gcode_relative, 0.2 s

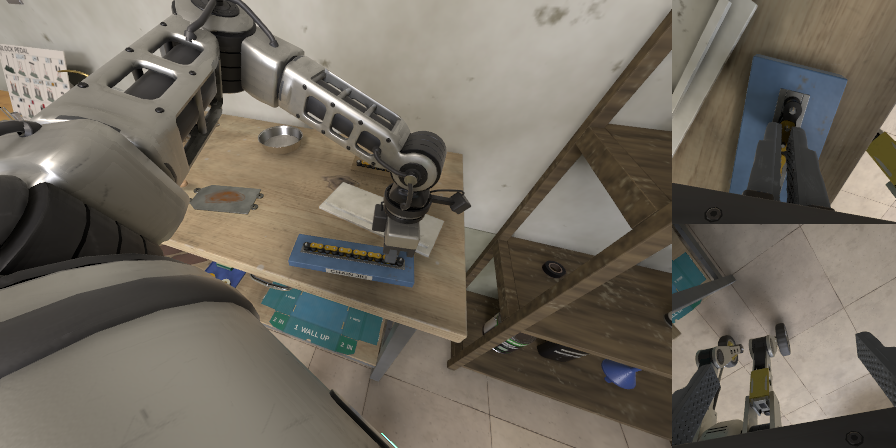R 371 -279 236, 0 0 -100, 0 -100 0, 110. L 377 133 49, 1 0 -100, -89 -46 -1, 7. Base. Head 39 48. Camera 100 49 430, 53 42 -74, 62 -78 0

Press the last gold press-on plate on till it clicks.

T2 G91 G1 X-0.1 Y-0.3 Z-7.8 A0.0 B0.0 C0.0 S8.1
